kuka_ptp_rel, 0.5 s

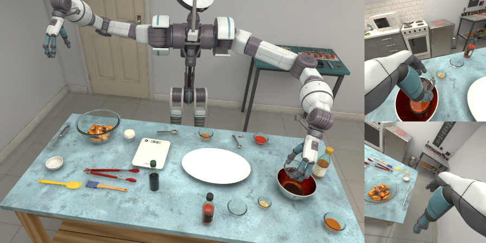R joints 111 131 -67 116 94 -86 5, 192 -740 448, 1 0 -100, 94 -34 1, 119, tips 21 -14 152, 30 130 154, 6 130 155. L joints 81 62 -77 77 98 -45 13, 799 430 168, -3 -39 -92, -100 5 1, 67, tips 21 -15 153, 30 -102 154, 6 -104 154. Torso joints 561. Base. Camera 1627 -103 1060, -79 3 -61, 2 100 3

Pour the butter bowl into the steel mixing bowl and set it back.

R: PTP_REL {A1 0.08, A2 0.06, A3 0.01, A4 -0.12, A5 0.08, A6 0.02, A7 -0.15}
L: PTP_REL {A1 3.74, A2 -5.34, A3 -2.02, A4 7.59, A5 -9.18, A6 0.76, A7 18.35}
L: GRIP(52.6)
